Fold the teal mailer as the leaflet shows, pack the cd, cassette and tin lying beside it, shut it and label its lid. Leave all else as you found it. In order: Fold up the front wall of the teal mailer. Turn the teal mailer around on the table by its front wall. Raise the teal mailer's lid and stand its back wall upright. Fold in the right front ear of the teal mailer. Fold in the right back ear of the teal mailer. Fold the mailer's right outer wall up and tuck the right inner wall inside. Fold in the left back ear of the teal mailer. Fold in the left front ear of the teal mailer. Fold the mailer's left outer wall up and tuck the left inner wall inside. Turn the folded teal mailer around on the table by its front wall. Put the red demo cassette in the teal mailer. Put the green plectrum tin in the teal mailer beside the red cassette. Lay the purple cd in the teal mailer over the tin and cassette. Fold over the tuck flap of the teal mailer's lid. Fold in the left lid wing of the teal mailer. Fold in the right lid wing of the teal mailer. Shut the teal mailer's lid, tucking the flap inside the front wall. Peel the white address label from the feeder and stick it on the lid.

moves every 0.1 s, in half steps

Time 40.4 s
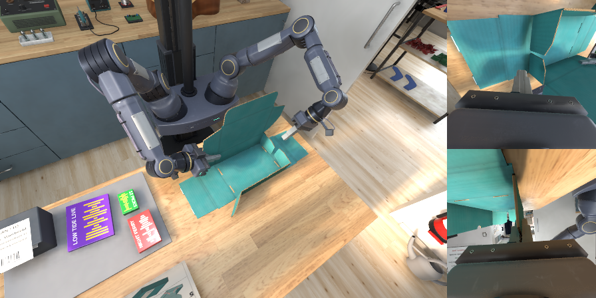C554 R509661357577540549447499585003e428584373 L577662385452587487423451459000e583592466

L565502553527494458500
L561508554525494459500
L557512556526494461500
L551522549521494466500
L546534540516496476500
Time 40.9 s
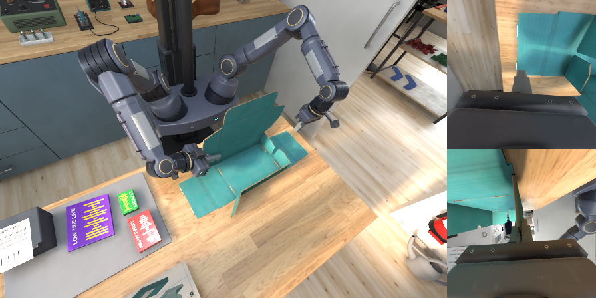C554 R509661357577540549447499585003e428584373 L593665399486599507415491448000e577585466

L534534529510498486500
L522524516506500492500e508510500
L509508508
L501502504
hold
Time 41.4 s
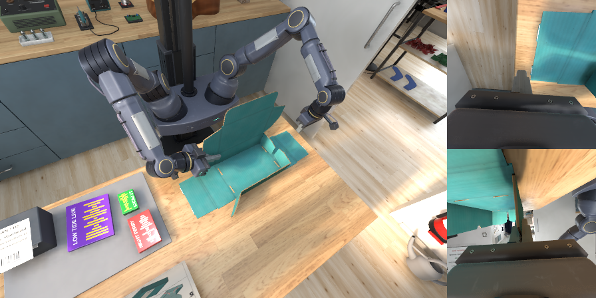C554 R509661357577540549447499585003e427584373 L598670403492599512415500447000e578586466

hold
hold
L495520504500498500500
L491538505500496500500
L490536503
L491518497
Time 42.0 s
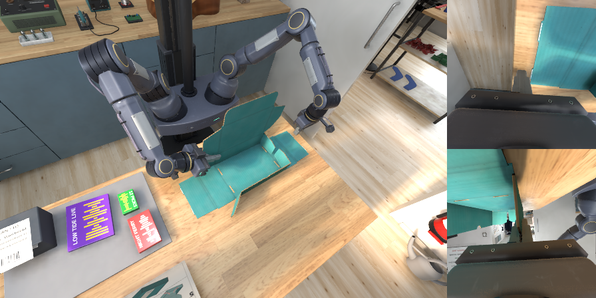C554 R509661357577540549447499585003e427584373 L597676404492599512416500445000e579587465

L485508492
L479500488
L480482489
L487464493
L486448494503500501500
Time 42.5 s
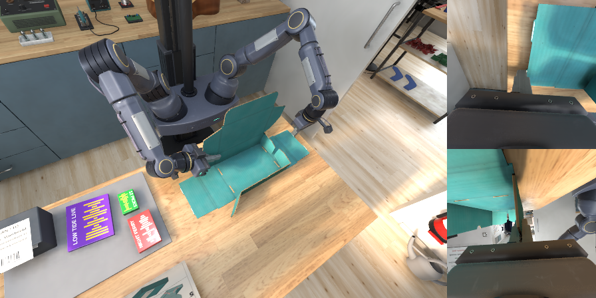C554 R509661357577540549447499585003e427584373 L595673402493599512416500445000e577586465

L480444489504500505500
L471442482504500511500
L461448476501498516500
L446468467496498520500
L436490461493496523500
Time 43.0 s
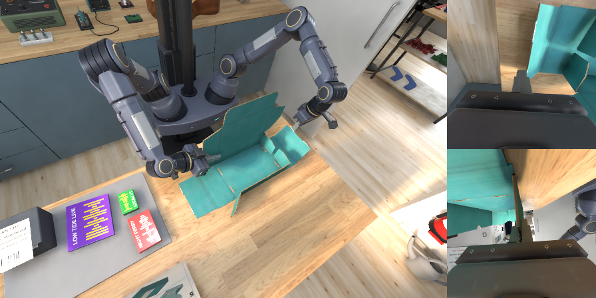C554 R509661357577540549447499585003e427584373 L588660397484598513417494444000e575585463

R497512505496500501500 L433510460491496526500
R496512508493500498500 L441532466491496524500e521524487
R496512508491500497500 L474552485495496516500
R494512508491500497500 L501570502499498511500
R496512508492500496500 L506554506502498508500
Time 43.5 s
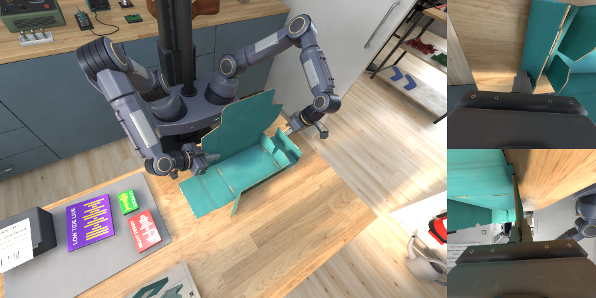C554 R508662358579540547447505585003e426584374 L578670391467594508422478442000e580591459

R495512506493500498500 L501514502503500503500
R495512506 L490478495506502500500
R497512505496500501500 L482456491511504496500
L474444485517504493500
L467444481518506490500
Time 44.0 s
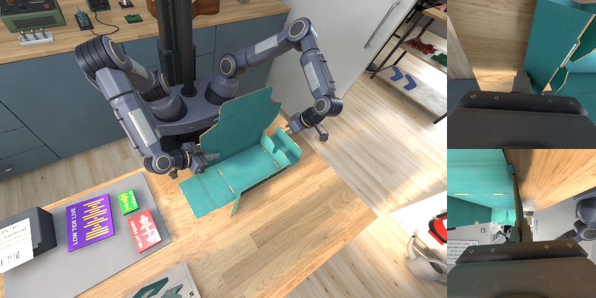C554 R508662359580540545447509585003e425583375 L576665390469593517421484441000e578591454

R500512500504500505500 L459446475518506490500
R502512499509500508500 L453450471516508491540
R501512497511500509500 L450458467517508493540
R502512499511500509500 L451466469515506493540
R500512500 L467482481510502497540
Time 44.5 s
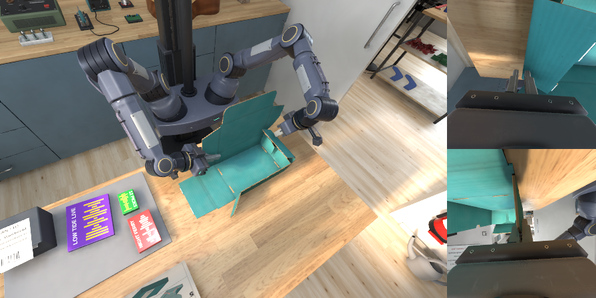C554 R508662357578541548447500585003e427584374 L565654383478592533416499445020e570591441

L487492493502500499540
L499498503500500500538
hold
hold
L497502499500500500460
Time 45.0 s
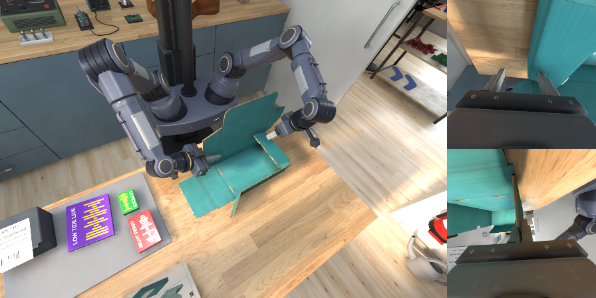C554 R508662357577541549447499585003e427584373 L564653382478591534416500445071e569592440

L492518496503500501460
L487534493506500505460
L482544489
L477548486
L480546489501500497460e505520482
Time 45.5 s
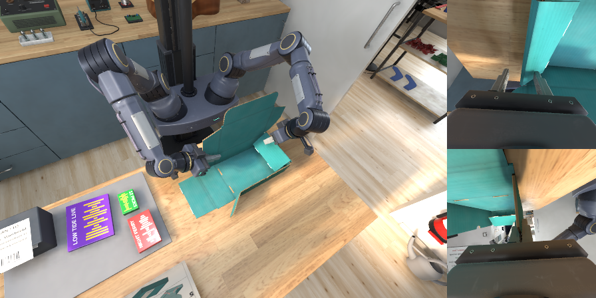C554 R508662357577541549447499585003e427584373 L560661379475590536416499445046e570595435

L488542495501500497467
L498538501
L508532504
L508526506499500498493
hold
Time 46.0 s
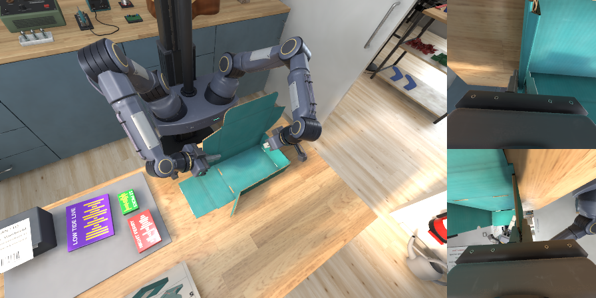C554 R508662357577541549447499585003e427584373 L559668378476590536416499446011e571598434

hold
hold
L503512503
L504522505
L506530505
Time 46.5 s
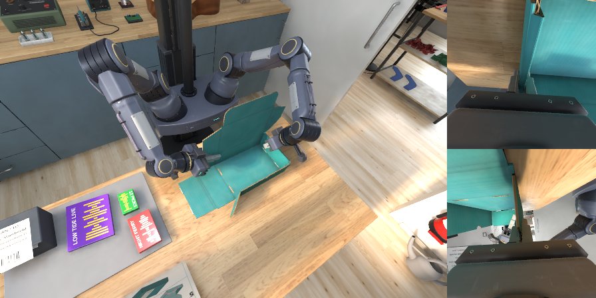C554 R508662357577541549447499585003e427584373 L559670379476590536416499446010e571599434

L506532505
L506532505
L506534506
L504534507
L504528507505498503500
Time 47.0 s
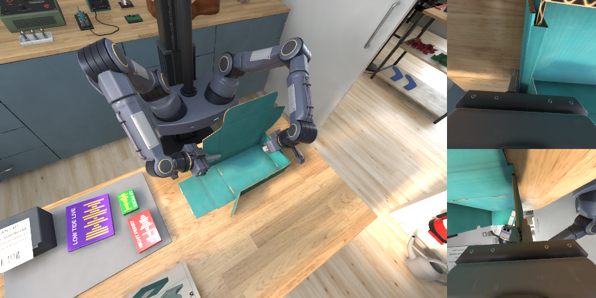C554 R508662357578540548447499585003e428584373 L559674378478592534416500446010e572599434

L503526510
hold
hold
hold
hold
hold
